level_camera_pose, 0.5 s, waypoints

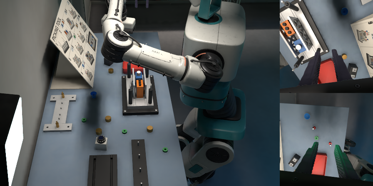R 21 749 1540, 0 100 0, 100 0 -2, 42. L -75 805 1190, 0 100 0, -97 0 25, 30. Base. Camera 981, 1 65 76, 100 -2 0
R505687635500600500600500498042 L481701548500600500403500525030 B500500500

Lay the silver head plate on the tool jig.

L465707535500600500403500525071
